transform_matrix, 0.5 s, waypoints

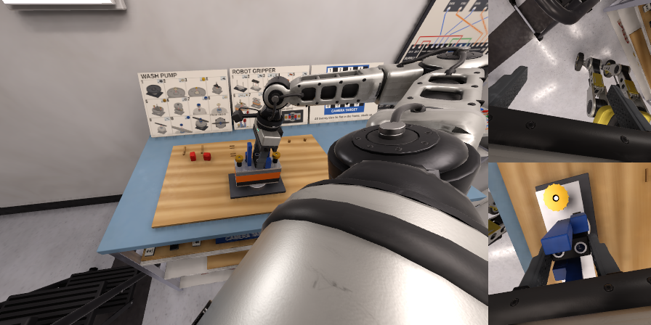R 298 -387 146, 11 12 -99, 73 -68 0, 50. L 288 365 388, 0 0 -100, 0 -100 0, 110. Base. Head -51 45. Camera 92 -63 505, 45 -55 -70, -77 -63 0
right matrix: 0.671 0.734 0.105 0.298 0.725 -0.679 0.117 -0.387 0.158 -0.002 -0.987 0.146; gripper: 0.050
left matrix: 1.000 0.001 0.000 0.288 0.001 -1.000 0.000 0.365 0.000 0.000 -1.000 0.388; gripper: 0.110
base: 0.000 0.000 0.000
head: -0.885 0.781

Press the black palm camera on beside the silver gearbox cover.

right matrix: 0.671 0.734 0.106 0.299 0.724 -0.680 0.116 -0.386 0.157 -0.001 -0.988 0.135; gripper: 0.040
left matrix: 1.000 0.001 0.000 0.288 0.001 -1.000 0.000 0.364 0.000 0.000 -1.000 0.387
base: 0.000 0.000 -0.001
